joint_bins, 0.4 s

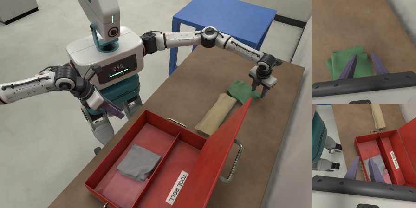R joints 140 60 -104 124 130 -69 -26, 352 -114 228, 18 50 -85, 98 -4 18, 33. L joints 107 54 -119 44 90 -82 -102, 530 650 41, 1 31 -95, 100 -2 1, 50. Torso joints 287. Base. Camera 870 -297 904, -53 38 -76, 57 82 1

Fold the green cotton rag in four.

128 128 128 128 128 128 128 66 118 118 130 110 132 128 120 106 128 128 128 128
